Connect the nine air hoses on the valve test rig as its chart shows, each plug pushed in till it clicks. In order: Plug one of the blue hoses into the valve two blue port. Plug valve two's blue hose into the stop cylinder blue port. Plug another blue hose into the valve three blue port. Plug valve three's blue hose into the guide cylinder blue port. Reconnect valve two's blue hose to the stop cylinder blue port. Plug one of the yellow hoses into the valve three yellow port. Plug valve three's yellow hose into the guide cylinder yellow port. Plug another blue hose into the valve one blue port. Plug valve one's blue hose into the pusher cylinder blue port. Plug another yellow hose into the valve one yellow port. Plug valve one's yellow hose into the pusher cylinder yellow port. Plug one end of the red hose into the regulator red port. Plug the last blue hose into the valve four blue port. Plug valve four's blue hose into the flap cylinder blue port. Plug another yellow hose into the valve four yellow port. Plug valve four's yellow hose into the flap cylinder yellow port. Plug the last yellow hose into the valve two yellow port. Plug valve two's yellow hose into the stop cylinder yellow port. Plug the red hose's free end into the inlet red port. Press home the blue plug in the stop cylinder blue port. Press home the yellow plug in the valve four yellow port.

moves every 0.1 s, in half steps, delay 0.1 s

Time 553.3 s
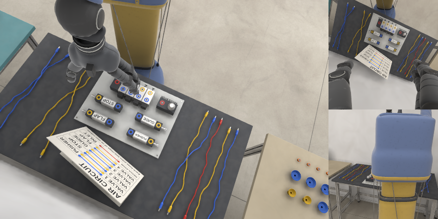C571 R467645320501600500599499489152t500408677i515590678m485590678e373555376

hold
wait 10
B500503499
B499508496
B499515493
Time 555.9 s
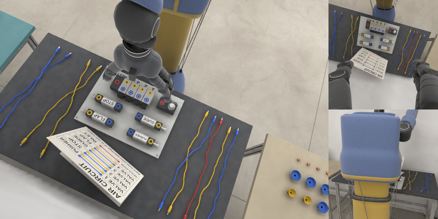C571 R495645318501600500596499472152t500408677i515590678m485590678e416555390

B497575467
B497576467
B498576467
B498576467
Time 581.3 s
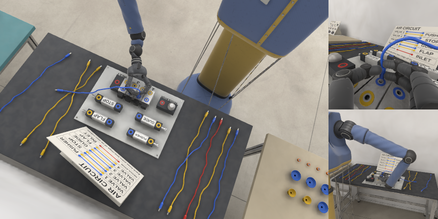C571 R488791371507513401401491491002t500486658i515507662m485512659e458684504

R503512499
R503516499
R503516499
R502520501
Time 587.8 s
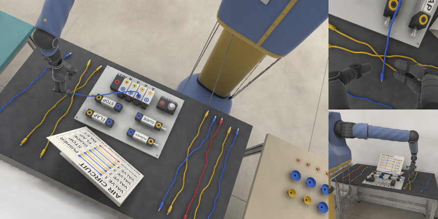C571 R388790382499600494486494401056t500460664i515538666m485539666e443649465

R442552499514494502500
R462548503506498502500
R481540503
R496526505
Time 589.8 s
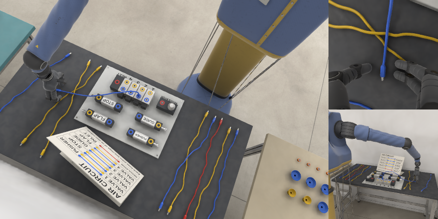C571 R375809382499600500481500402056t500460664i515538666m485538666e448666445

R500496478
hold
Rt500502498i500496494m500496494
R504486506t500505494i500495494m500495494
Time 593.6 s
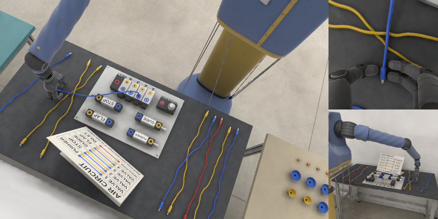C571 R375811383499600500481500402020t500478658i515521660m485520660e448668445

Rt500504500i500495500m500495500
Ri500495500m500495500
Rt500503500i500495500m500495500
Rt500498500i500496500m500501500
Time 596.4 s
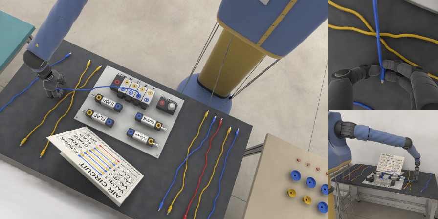C571 R377806384499600500481500402003t500484658i515506660m485514659e446664450

R554434521491514490500
R565434515485522483500
R568442509482526475500
R566454504481524473500
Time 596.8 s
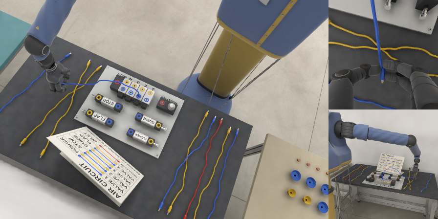C571 R389794386508599491467494406003t500484658i515506660m485514659e444656469

R566460498479524472500
R565464495479524472500
R563466494478522471500
R563468494475520472500
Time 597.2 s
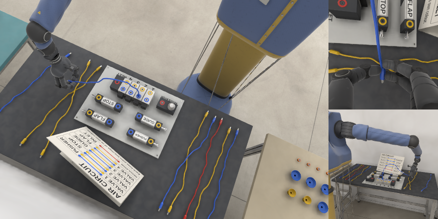C571 R402787385523594474451488414003t500484658i515506660m485514659e446656484

R561472493475522472500
R560476491475522472500e513510556
R559480488473518471500
R559480488473518471500
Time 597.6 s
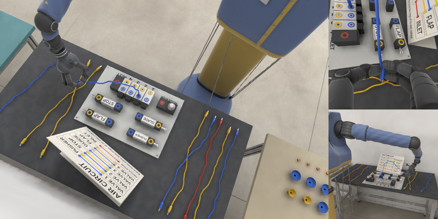C571 R414782382534583455436485424003t500484658i515506660m485514659e449657498

R561482489474518469500
R559480488474516469500
R558484485472514469500
R560486482472514469500
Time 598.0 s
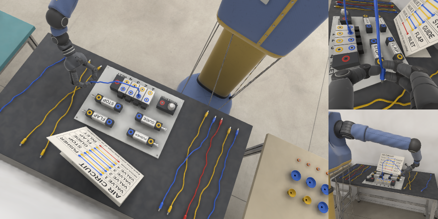C571 R426778379543566438425487435003t500484658i515506660m485514659e452660508

R562490481473512467500
R563490479475510468500
R564494477475510466500
R565496473475508466500e514554502
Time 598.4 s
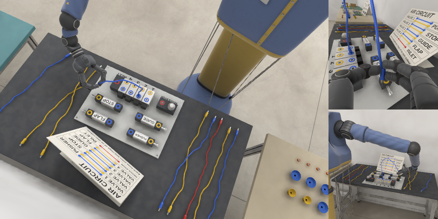C571 R439776374550543425419495442003t500484658i515506660m485514659e455667513

R566500472476506464500e515566491
R567502465476502464500e517578481
R569512460478500465500
R569520451481500468500
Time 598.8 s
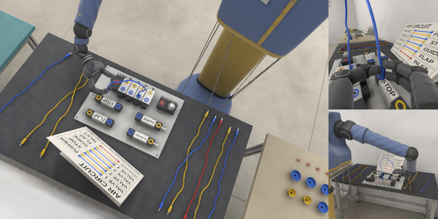C571 R452776366557519420418506443003t500484658i515505660m485514659e458680510

R559530449487502479500
R544534451
R526532459
R512524471
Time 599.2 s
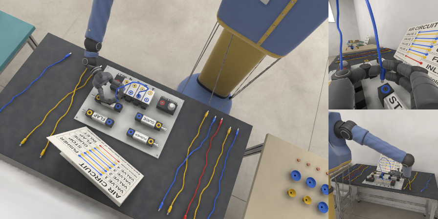C571 R461783356558509419418511443003t500484658i515505660m485514659e462694503

R506512485
hold
hold
hold
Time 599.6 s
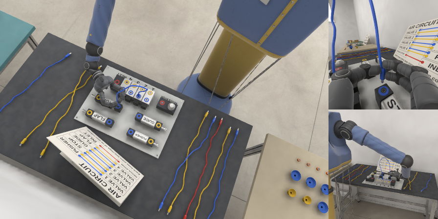C571 R462785354558509419418511443003t500484658i515505660m485514659e462696501

hold
hold
R502498501499500502500
R501504503499500508500
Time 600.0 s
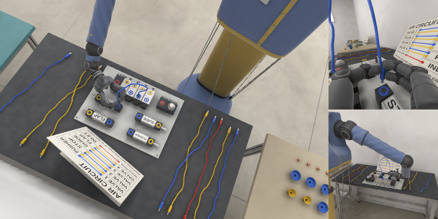C571 R462785354557509419418510443003t500484658i515505660m485514659e462696501

R500510504498498514500
R500512506499498519500
R501512507499500519500
R502510505
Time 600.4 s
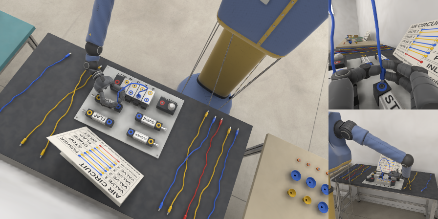C571 R461788355557514419418500443003t500484658i515505660m485514659e461693501

R502510501500500504500
R502510501
R504510502
R504510502
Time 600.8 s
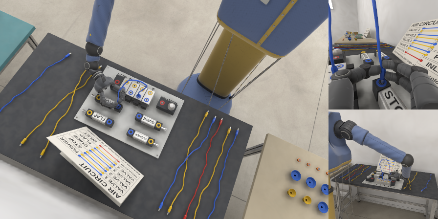C571 R461791355556515419418499443003t500484658i515505660m485514659e461694500

R504512500
R502514501t500517490i500486492m500486493
R504518502
R502516501
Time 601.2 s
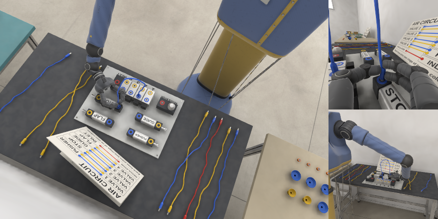C571 R461793355557515419418498443003t500484658i515506660m485513659e461696499

R504518502m500486493
R504518502
R502512501
hold
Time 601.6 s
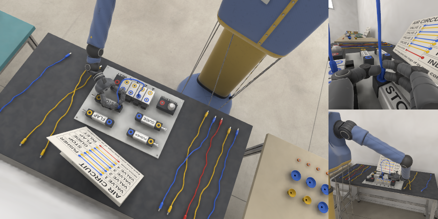C571 R461794355556516419418498443003t500484658i515506660m485513659e461697498

hold
R502504501e500504494
R502498501e499500497
R502494501
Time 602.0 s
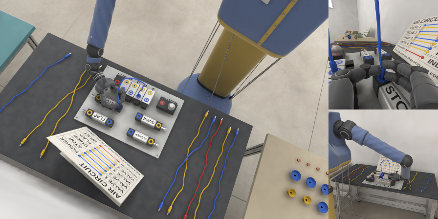C571 R461794355556516419418499443003t500484658i515506660m485513659e461696498

R502492501
hold
R504492502
hold
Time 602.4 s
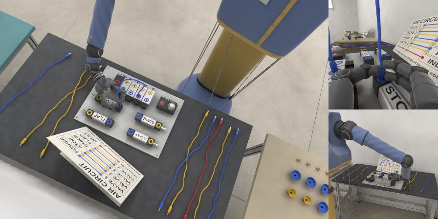C571 R461794355556516419418499443003t500484658i515506660m485513660e461695499

R502492501
hold
hold
R502498501
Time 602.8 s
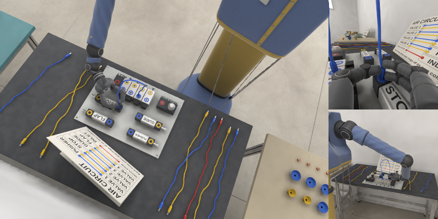C571 R461794355556515419418499443003t500484658i515506660m485513660e461696499

R502502501
R504500502
hold
R502498501t500509494i500495495m500493496
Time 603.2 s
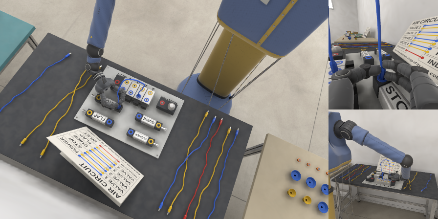C571 R461794355556515419418498443003t500484658i515506660m485513660e461696498

Rt500498499i500509499m500503499
Rt500492502i500514500m500509501
Rt500492502i500515500m500510501
Rt500492502
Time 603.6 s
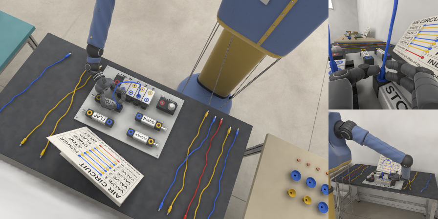C571 R461794355556516419418499443019t500478659i515518660m485520660e461696498

Rt500498499i500505500m500503500
Rt500500499
R501496503t500500499m500501500
R496490509
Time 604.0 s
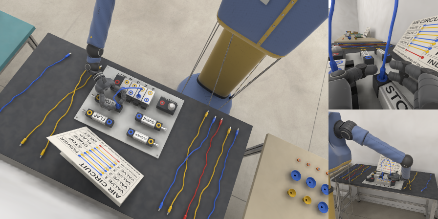C571 R461794355556516419418499443026t500475658i515523660m485523660e461696498

R490482519
R479476535
R469470548
R461462562
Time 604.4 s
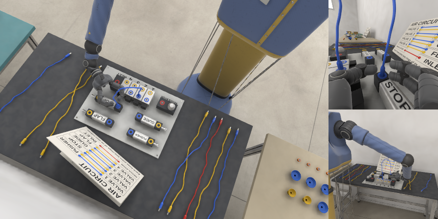C571 R457790362556516419418499443026t500475658i515523660m485524660e461692503

R464456565t500494500i500506500m500506500
R489452556500500500500t500488503i500514505m500514505e497456542
R523446549502502501500t500486506i500514506m500513506
R551440554504506502500
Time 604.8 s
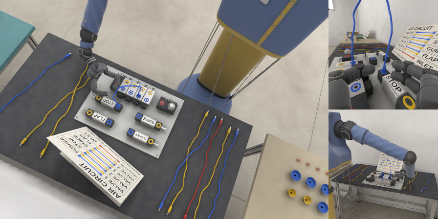C571 R454781374555517418417499444048t500465661i515535664m485535664e460681514

R567438567506510502500
R577440574507516503500
R583446572506522502500m500501500
R588452570504528502500
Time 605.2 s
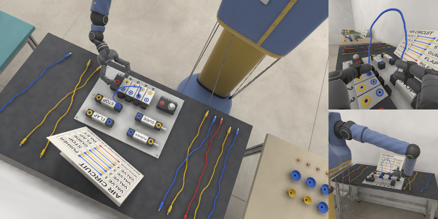C571 R468769388545522414411499454056t500460665i515538666m485538666e464662533

R591456567502534501500
R592460565500536500500
R596462566500538500500
R597464563500536500500
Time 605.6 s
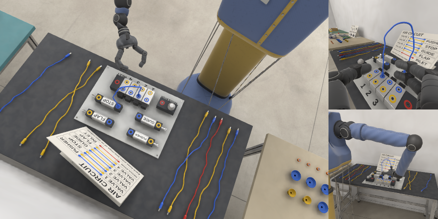C571 R486761401522525405403499477056t500460664i515538666m485539666e467645542

R600468562501532503500
R603472559503524503500
R599474553506518502500
R591480543506512502500
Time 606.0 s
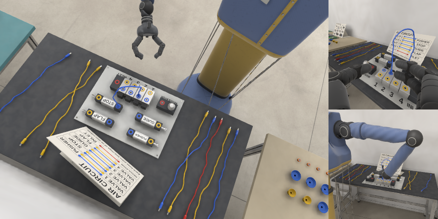C571 R506755414503528404400497496056t500460664i515538666m485539666e469639545

R576486532504508502500
R559490520
R542494513500500500500
R524498506
